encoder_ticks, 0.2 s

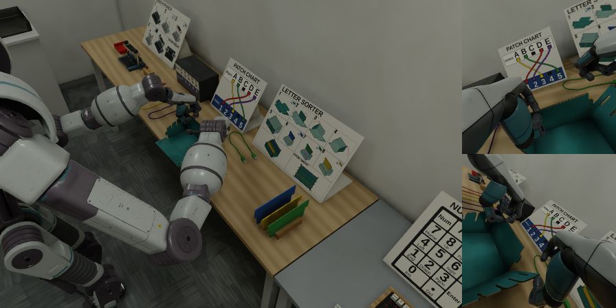R joints 40 29 -47 95 34 -46 10, 708 -21 78, 18 14 -97, 79 57 23, 24, tips 24 28 133, 25 89 135, 8 55 92. L joints 21 18 -17 104 10 -70 32, 677 163 81, 8 -17 -98, -99 -13 -6, 0, tips 24 -48 131, 28 -67 134, 9 -56 79. Torso joints 558. Base. Camera 77 -884 1052, 44 56 -70, 79 -62 0
2501,2377,1510,3126,2434,1525,2159,24,24,28,133,25,89,135,8,55,92,2291,2253,1857,3236,2163,1251,2415,0,24,-48,131,28,-67,134,9,-56,79,558,0,0,2048

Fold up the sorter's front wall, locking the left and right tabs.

2469,2351,1539,3152,2344,1544,2212,24,24,28,133,24,89,135,9,55,92,2289,2251,1854,3223,2162,1261,2412,0,27,-66,122,32,-49,123,9,-56,79,556,0,0,2048
